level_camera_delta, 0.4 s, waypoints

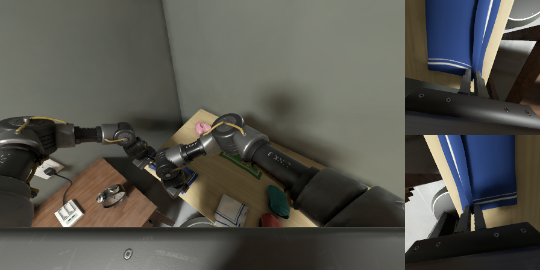R -97 705 208, 6 99 8, 60 -10 79, 9. L -281 705 338, 6 99 8, -60 10 -79, 9. Base. Head 0 52. Camera 1504, 0 79 61, 100 0 0

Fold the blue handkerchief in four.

R498500497496500503509 L498500497496500503510 B500500500
